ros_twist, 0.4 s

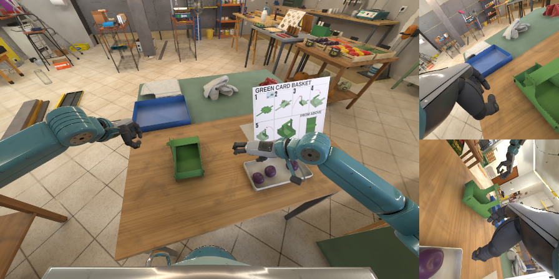R 455 -146 942, 39 11 -92, 26 94 22, 79, tips 15 0 125, 21 92 126, 4 95 125. L 483 259 994, 6 -27 -96, -98 -21 0, 7, tips 17 -31 107, 18 -63 108, 6 -44 75. Base. Head 0 48. Camera 137 0 1389, 67 0 -74, 0 -100 0

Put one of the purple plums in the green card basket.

right_twist: {linear: {x: -0.059, y: -0.201, z: -0.073}, angular: {x: -0.13, y: -0.33, z: -0.26}}
right_gripper: {position: 0.066}
right_thumb: {thumb_x: 0.000, thumb_y: 0.021, thumb_z: 0.000}
right_index: {index_x: 0.000, index_y: -0.008, index_z: 0.000}
right_middle: {middle_x: 0.000, middle_y: -0.006, middle_z: 0.000}
left_twist: {linear: {x: 0.000, y: 0.000, z: 0.000}, angular: {x: 0.00, y: 0.00, z: 0.00}}
left_gripper: {position: 0.006}
left_thumb: {thumb_x: 0.000, thumb_y: 0.000, thumb_z: 0.000}
left_index: {index_x: 0.000, index_y: 0.000, index_z: 0.000}
left_middle: {middle_x: 0.000, middle_y: 0.000, middle_z: 0.000}
cmd_vel: {linear: {x: 0.000, y: 0.000}, angular: {z: 0.000}}
head: {pan: 0.00, tilt: 0.00}
